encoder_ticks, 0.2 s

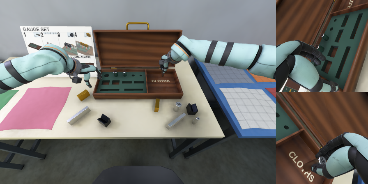R joints 92 55 -83 92 -134 66 -140, 615 -139 131, 0 0 -100, 99 17 0, 11, tips 13 28 104, 17 53 105, 4 52 105. L joints 64 73 -50 115 90 -71 49, 516 207 142, 1 0 -100, -87 50 0, 50, tips 12 -8 105, 18 -71 106, 3 -71 105. Torso joints 237. Base. Head 0 43. Camera 145 0 517, 63 0 -77, 0 -100 0
3097,2672,1107,3091,526,2802,453,11,13,28,104,17,53,105,4,52,105,2775,2876,1477,3353,3070,1241,2602,50,12,-8,105,18,-71,106,3,-71,105,237,0,0,2048,2047,2538

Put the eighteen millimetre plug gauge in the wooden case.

3114,2588,1104,3014,527,2801,445,0,13,38,101,17,47,103,4,48,104,2775,2876,1477,3353,3070,1241,2602,51,12,-8,105,18,-71,106,3,-71,105,237,0,0,2048,2048,2538
